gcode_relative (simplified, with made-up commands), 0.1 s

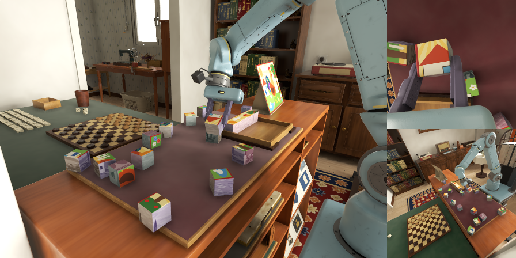R 484 29 109, -8 46 -89, 98 19 1, 39. Base. Camera 125 559 309, 58 -74 -34, -78 -62 0

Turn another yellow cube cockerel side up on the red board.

G91 G1 X-10.2 Y-16.4 Z-4.9 A5.5 B0.2 C-6.7 S29.0
